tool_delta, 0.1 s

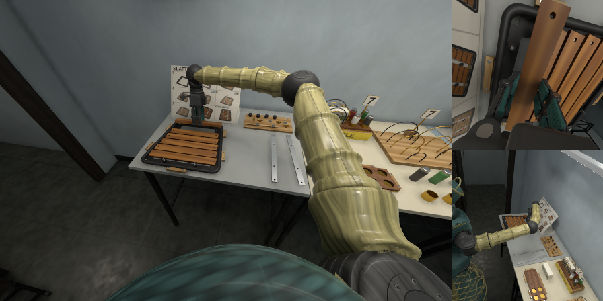R -152 522 756, -3 98 -21, -17 -22 -96, 38. Base. Head -18 45. Camera 593, 0 71 71, 100 0 0

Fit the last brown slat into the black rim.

R485493508501499500462 B500500500 E501500
